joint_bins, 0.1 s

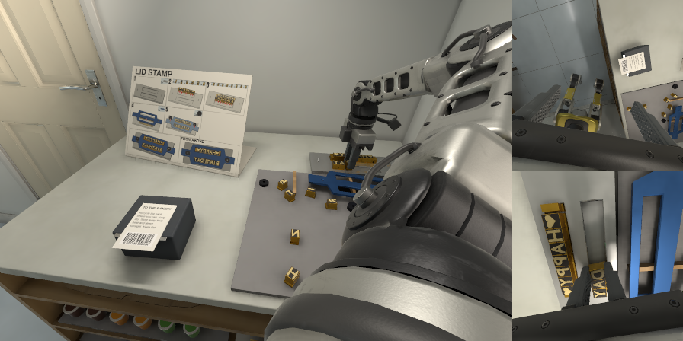R joints 25 109 -65 67 -56 64 -81, 196 -712 899, 0 -2 -100, -59 81 -1, 21. L joints 150 -12 -130 45 -16 106 -135, 401 -41 1276, 0 0 -100, 0 -100 0, 110. Torso joints 389. Base. Head -55 35. Camera 90 -71 1279, 47 -67 -58, -82 -58 0

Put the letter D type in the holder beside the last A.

128 129 127 129 129 127 132 29 128 128 128 128 128 128 128 255 128 128 128 128 128 128
